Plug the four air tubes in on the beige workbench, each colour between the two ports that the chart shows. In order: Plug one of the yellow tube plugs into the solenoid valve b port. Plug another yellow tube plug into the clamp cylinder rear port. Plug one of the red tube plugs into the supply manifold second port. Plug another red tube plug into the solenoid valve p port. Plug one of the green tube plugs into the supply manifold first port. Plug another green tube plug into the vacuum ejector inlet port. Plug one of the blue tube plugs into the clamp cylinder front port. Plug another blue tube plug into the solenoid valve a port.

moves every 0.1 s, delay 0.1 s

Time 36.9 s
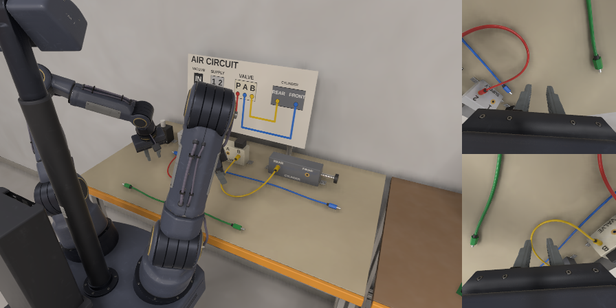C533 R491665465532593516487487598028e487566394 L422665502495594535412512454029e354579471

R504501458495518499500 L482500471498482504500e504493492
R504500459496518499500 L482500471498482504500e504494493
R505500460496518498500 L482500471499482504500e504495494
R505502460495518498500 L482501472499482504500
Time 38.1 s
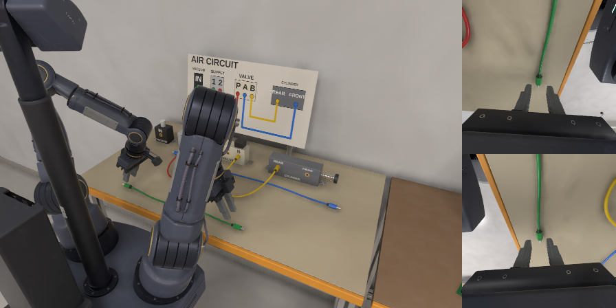C533 R497672430535592482546500589028e488565384 L404672479465592517454500411029e359576469

hold
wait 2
R501504499 L498504500
R504509498 L496510501
R506514496 L495515501
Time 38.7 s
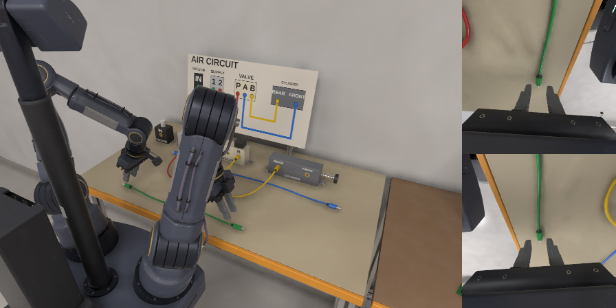C533 R497673430535592482546500589028e488565384 L404673480465592518454500411029e359576469

R507517495500501500500 L494517502e500508511
R507517496 L493517502e500509512
R507516496 L493516502
R505511496 L495511501
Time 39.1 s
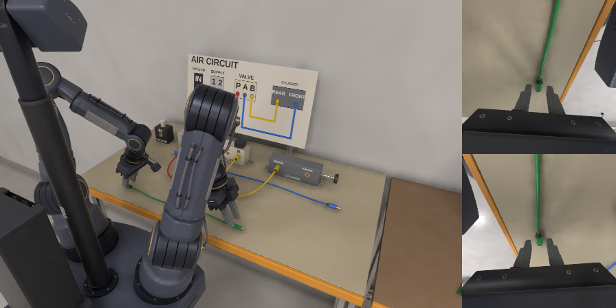C533 R500680429534592482547500588028e489566389 L402680481465592517454499411029e359579474

R503507497 L497507501
R501503499 L498503500
R500501499 L499501499
hold
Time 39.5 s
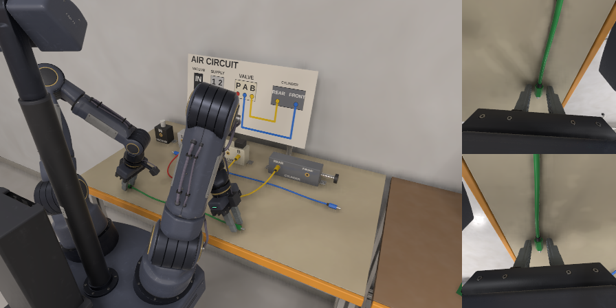C533 R502683428534592482547500588028e489567392 L400684481465592517454499411029e360581476

R499500499500500500472 L500500499500500500472
hold
hold
hold
R500499499
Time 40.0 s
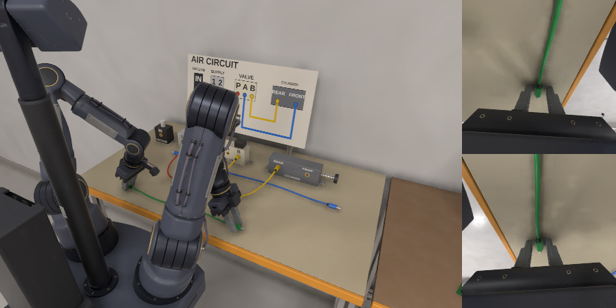C533 R502684428534592482547500588018e489567393 L400684481465592517454499411026e360581476

hold
hold
hold
R499493500500498499500 L499493499501501500500
R498486502501496499500 L498486501501503499500
